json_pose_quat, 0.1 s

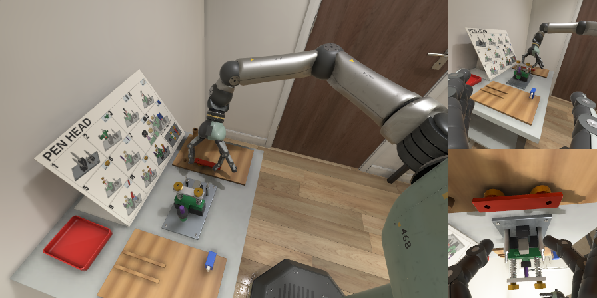R 581 -251 71, 1 63 -78, -100 0 -1, 66, tips 0 -48 145, 23 98 133, 0 35 147, -23 102 129. L 444 313 225, 34 -94 -7, -94 -35 6, 126, tips 0 76 145, 23 -74 147, 0 -74 147, -23 -74 147. Base. Camera 435 167 642, 14 -65 -74, -96 -27 7
{"right": {"position": [0.581, -0.251, 0.071], "rotation": [0.239, -0.666, 0.666, 0.235], "gripper": 0.066, "thumb": [0.000, -0.048, 0.145], "index": [0.023, 0.098, 0.133], "middle": [0.000, 0.035, 0.147], "ring": [-0.023, 0.102, 0.129]}, "left": {"position": [0.444, 0.313, 0.225], "rotation": [0.409, 0.612, -0.400, 0.546], "gripper": 0.126, "thumb": [0.000, 0.076, 0.145], "index": [0.023, -0.074, 0.147], "middle": [0.000, -0.074, 0.147], "ring": [-0.023, -0.074, 0.147]}, "base": [0.000, 0.000, 0.000]}

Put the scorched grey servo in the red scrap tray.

{"right": {"position": [0.582, -0.243, 0.071], "rotation": [0.248, -0.662, 0.663, 0.246], "gripper": 0.048, "thumb": [0.000, -0.039, 0.145], "index": [0.023, 0.102, 0.130], "middle": [0.000, 0.027, 0.147]}, "left": {"position": [0.444, 0.312, 0.225]}}
